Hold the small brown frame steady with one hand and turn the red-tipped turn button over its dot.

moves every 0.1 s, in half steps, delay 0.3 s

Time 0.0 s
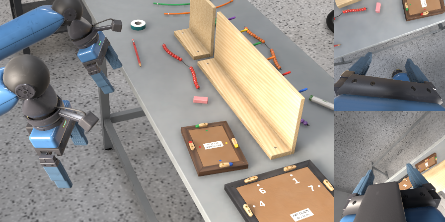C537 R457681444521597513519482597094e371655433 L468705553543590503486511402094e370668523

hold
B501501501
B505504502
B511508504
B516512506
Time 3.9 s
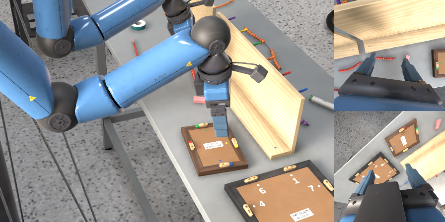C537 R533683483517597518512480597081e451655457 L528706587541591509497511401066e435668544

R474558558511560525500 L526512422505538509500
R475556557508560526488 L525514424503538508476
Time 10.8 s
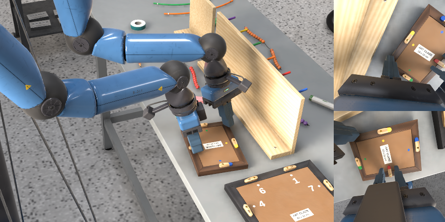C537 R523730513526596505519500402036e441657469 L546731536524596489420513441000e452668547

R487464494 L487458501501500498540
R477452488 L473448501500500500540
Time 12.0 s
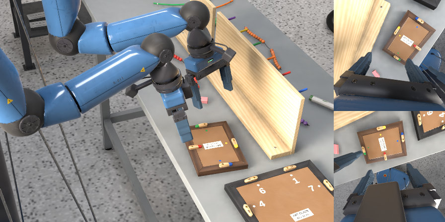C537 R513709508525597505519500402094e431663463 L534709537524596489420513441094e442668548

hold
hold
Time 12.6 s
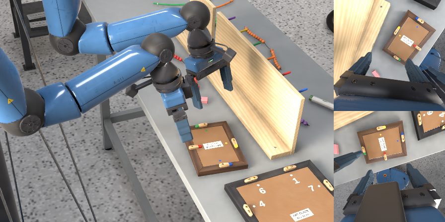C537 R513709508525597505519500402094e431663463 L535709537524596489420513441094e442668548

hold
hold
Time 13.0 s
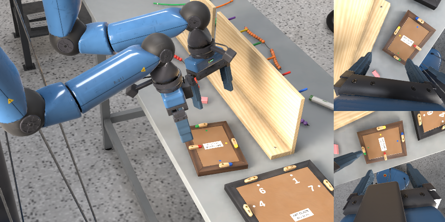C537 R513710508525597505519500402094e431663463 L535709537524596489420513441094e442668548

done
